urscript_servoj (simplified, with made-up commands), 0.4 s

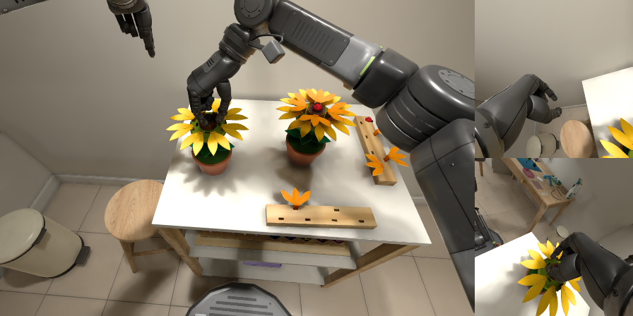R joints 92 6 -77 65 117 -82 -55, 460 96 1020, -6 1 -100, -42 91 3, 8, tips 15 30 124, 15 63 126, 7 44 74, -9 40 66, -22 39 60. L joints 120 39 -109 80 78 -74 63, 622 264 1093, 0 -1 -100, -94 -35 0, 8, tips 15 -31 125, 16 -63 125, 7 -44 74, -10 -41 66, -21 -39 59. Torso joints 276. Base. Head 5 49. Camera 97 9 1358, 61 5 -79, 8 -100 0
right: servoj([1.6068, 0.0996, -1.3354, 1.1270, 2.0424, -1.4270, -0.9604])
right: rq_move(233)
right: set_thumb([0.015, 0.030, 0.124])
right: set_index([0.015, 0.063, 0.126])
right: set_middle([0.007, 0.044, 0.074])
right: set_ring([-0.009, 0.040, 0.066])
right: set_little([-0.022, 0.039, 0.060])
left: servoj([2.0934, 0.6753, -1.8954, 1.3975, 1.3614, -1.2872, 1.1010])
left: rq_move(235)
left: set_thumb([0.015, -0.031, 0.125])
left: set_index([0.016, -0.063, 0.125])
left: set_middle([0.007, -0.044, 0.074])
left: set_ring([-0.010, -0.041, 0.066])
left: set_little([-0.021, -0.039, 0.059])
set_torso([0.276])
set_base([0.000, 0.000, 0.0000])
set_head([0.0819, 0.8608])

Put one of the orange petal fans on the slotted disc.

right: servoj([1.6585, 0.1516, -1.3476, 1.2303, 2.0852, -1.5814, -1.0720])
right: rq_move(212)
right: set_thumb([0.015, 0.025, 0.124])
right: set_index([0.015, 0.069, 0.126])
right: set_middle([0.006, 0.044, 0.073])
right: set_little([-0.021, 0.039, 0.059])
left: servoj([2.0930, 0.6764, -1.8953, 1.3966, 1.3618, -1.2863, 1.0994])
left: rq_move(236)
left: set_index([0.015, -0.063, 0.126])
left: set_middle([0.007, -0.044, 0.073])
left: set_ring([-0.010, -0.041, 0.065])
set_base([0.000, 0.000, -0.0002])
